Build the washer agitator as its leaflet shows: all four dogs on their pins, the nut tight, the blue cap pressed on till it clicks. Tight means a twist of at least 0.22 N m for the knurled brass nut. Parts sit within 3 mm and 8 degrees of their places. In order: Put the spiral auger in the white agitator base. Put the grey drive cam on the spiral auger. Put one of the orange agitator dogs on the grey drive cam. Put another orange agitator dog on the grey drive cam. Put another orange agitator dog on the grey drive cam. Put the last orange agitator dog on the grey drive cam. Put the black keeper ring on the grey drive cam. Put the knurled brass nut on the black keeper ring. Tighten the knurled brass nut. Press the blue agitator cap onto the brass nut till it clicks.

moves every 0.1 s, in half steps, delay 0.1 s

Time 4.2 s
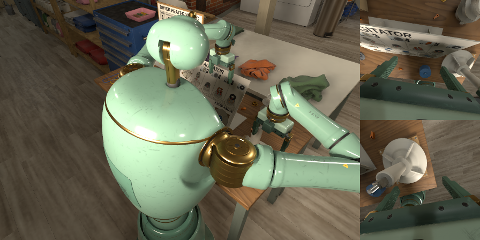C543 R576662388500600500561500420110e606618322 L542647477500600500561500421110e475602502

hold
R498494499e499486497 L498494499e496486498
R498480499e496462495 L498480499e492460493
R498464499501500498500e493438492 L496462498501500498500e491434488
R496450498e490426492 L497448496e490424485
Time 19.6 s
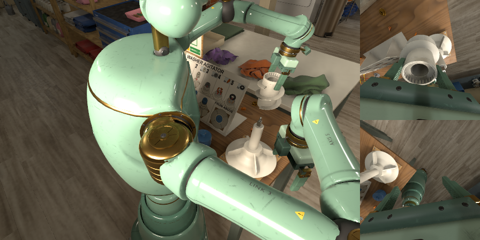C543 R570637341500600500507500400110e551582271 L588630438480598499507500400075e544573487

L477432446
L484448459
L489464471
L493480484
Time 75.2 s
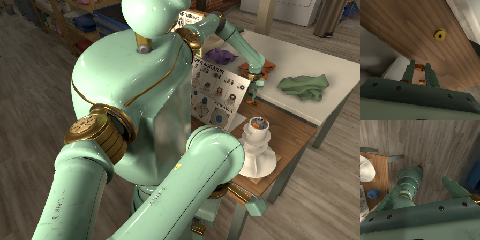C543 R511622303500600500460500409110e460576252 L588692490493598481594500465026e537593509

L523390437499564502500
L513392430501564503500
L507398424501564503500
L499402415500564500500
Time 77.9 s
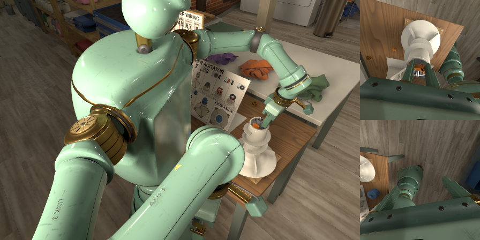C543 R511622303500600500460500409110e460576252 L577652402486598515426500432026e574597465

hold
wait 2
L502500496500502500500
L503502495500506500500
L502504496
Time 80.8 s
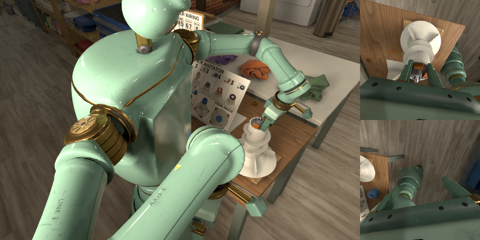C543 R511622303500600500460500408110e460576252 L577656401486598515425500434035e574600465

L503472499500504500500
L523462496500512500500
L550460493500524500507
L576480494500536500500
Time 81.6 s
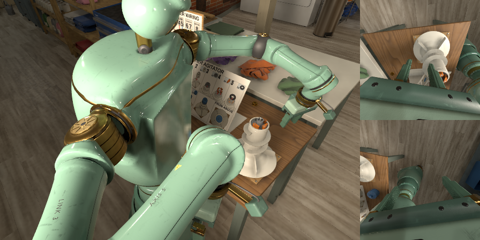C543 R511623303500600500460500408110e460576252 L598653401491598519407499464042e576600458

L534542512499524497500
L518528508499514497500
hold
L502502501501502498500
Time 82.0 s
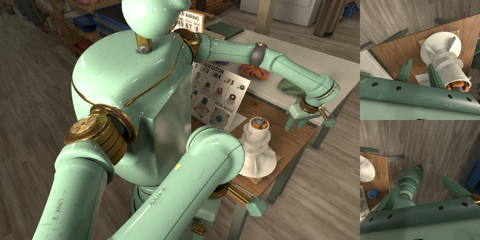C543 R511622303500600500460500408110e460576252 L604661403495598519403499478042e574608457

L499500502
hold
hold
B500499501
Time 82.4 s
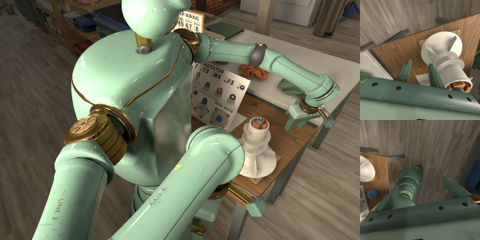C543 R511622303500600500460500409110e460576252 L604661403495598520402500478042e574608457

B501496508
B502490519
B504484532
B505477545
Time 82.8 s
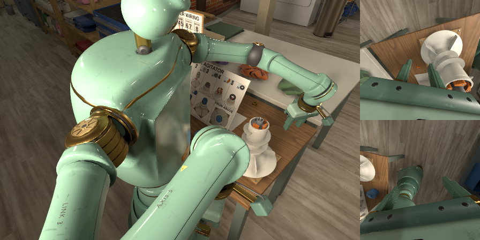C543 R514622302500600500463500407110e463576250 L603661406495598519403500475042e572608458

B507472555
B508467565
B510464571
B511461577
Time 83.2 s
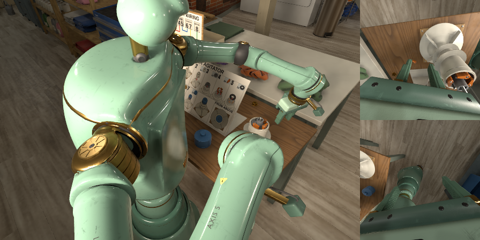C543 R526622299500600500479500402110e483576240 L597661417492598518409500459042e559608462

B511460580
B510460579
B510461576
B510463572
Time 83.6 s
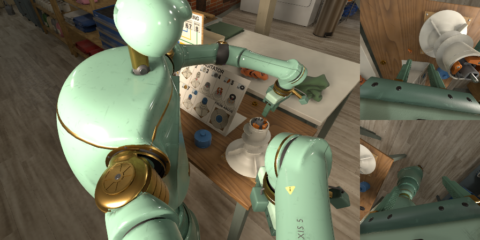C543 R543622299500600500502500400110e514576232 L585661429488598516421500439042e538608465

B509467564
B507471556
B505477545
B504484532
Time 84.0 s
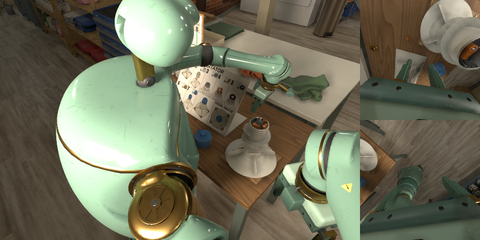C543 R557623300500600500520500402110e542576230 L575661436485598513433500426042e521608463

B502491519
hold
hold
hold
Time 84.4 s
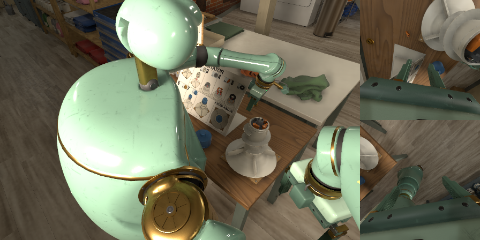C543 R560623302500600500524500403110e551576230 L572661438484598513436500423042e515608462

hold
hold
hold
hold
L512506502500508500500
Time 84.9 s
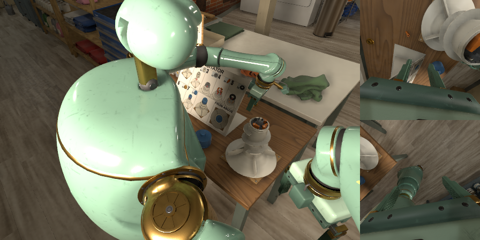C543 R560622302500600500524500403110e551576230 L572661438484598513436500423042e515608462

L531516506500518500500
L548530508500528500500
L560542512501536498500
L562558516501542498500
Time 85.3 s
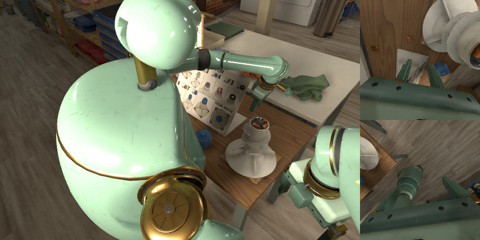C543 R560622302500600500524500403110e551576230 L578664439485598514428499431042e518611458

L559570521501546498500
L547580523499548497500
L531588526500550496500
L510592528502552496500
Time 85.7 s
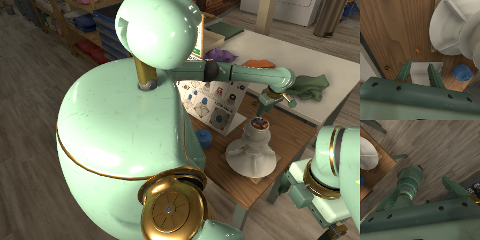C543 R560622302500600500524500403110e551576230 L589678443490598517410498456042e524619447

L492590527502550496500
L479582522500546496500
L473570520499538497500
L480554512501524498500
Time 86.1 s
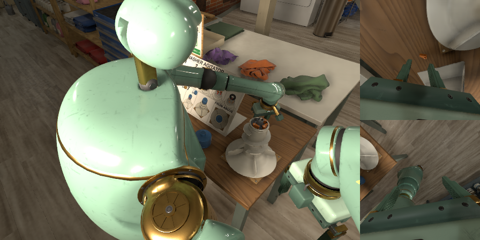C543 R560622302500600500524500403110e551576230 L589697449497598519400499490042e520627446

L493540505
L498522499
hold
L500498500
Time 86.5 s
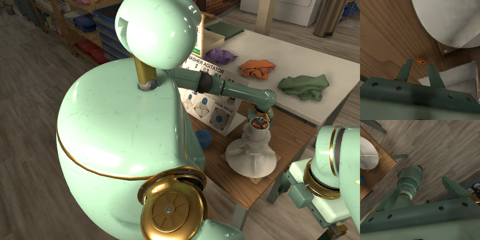C543 R560623302500600500524500403110e551576230 L586706450500598520400500501042e517630446

hold
L500500500
L501510498
L502522496
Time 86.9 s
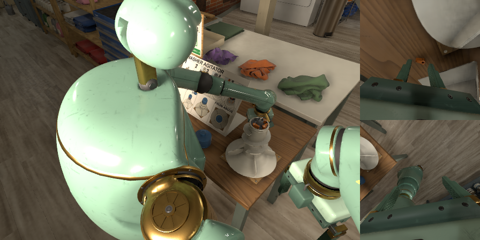C543 R560622302500600500524500403110e551576230 L586706450500598520400500501042e517630446

L502528496
L501526498
L498516499
hold
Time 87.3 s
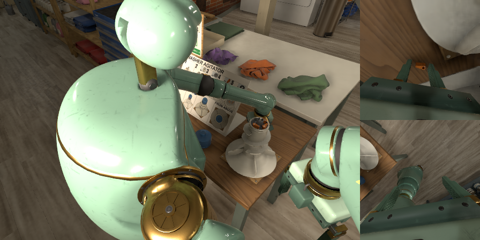C543 R560622302500600500524500403110e551576230 L587711450500598520400500501042e519632443

hold
hold
L500500500498500499460
L500500500498500499460
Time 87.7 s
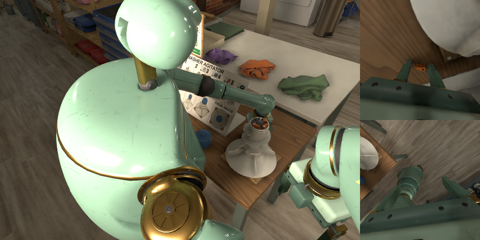C543 R560622302500600500524500403110e551576230 L586712449500598520400500501042e519632442

L499498502500500500460
hold
hold
hold
L501480498500504500500
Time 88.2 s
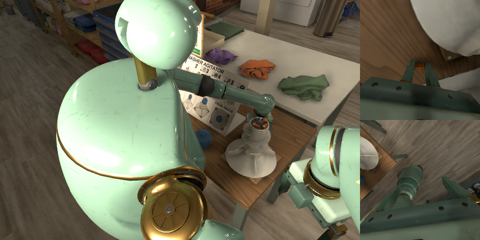C543 R560622302500600500524500403110e551576230 L586712450500598519400500501026e519632442

L504458497500512500500
L507432495500534500500
L513416489500556500500
L513404484500568500500e487464545
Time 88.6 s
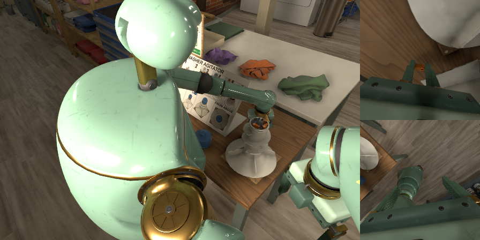C543 R560623302500600500524500403110e551576230 L587704449503598519401500512026e517630447

L511402481500574500500e488460543
L504400480500576500500
L498400478499576502500
L493400476499576502500
